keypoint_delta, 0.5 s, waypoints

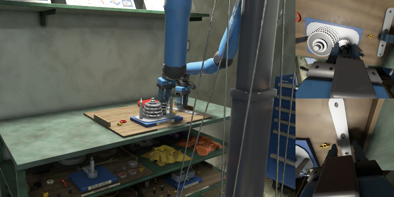R 218 433 1726, 0 100 0, 67 0 74, 52. L 91 353 1560, -15 97 21, 82 0 57, 37. Base. Camera 483, 0 22 98, 100 -1 0

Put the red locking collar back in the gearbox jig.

R500500500 L499476500509499505494500494 B500500500
